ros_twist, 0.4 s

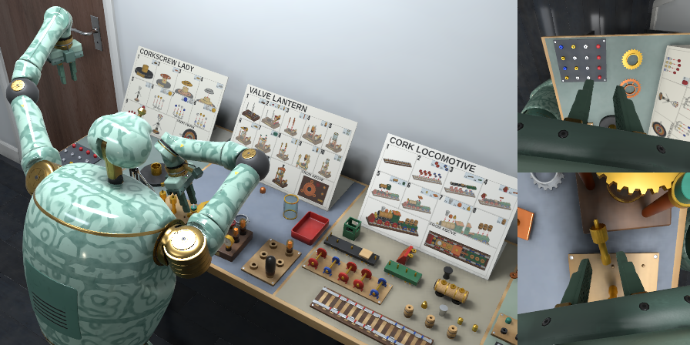R 432 6 61, 5 -26 -96, -98 -19 0, 34. L 516 579 284, -1 0 -100, 97 -26 -1, 28. Base. Camera -683 -953 1299, 67 43 -60, 55 -84 2

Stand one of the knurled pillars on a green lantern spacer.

right_twist: {linear: {x: -0.002, y: 0.000, z: -0.077}, angular: {x: 0.00, y: 0.00, z: 0.00}}
right_gripper: {position: 0.034}
left_twist: {linear: {x: 0.000, y: 0.000, z: 0.000}, angular: {x: 0.00, y: 0.00, z: 0.00}}
left_gripper: {position: 0.028}
cmd_vel: {linear: {x: 0.000, y: 0.000}, angular: {z: 0.000}}
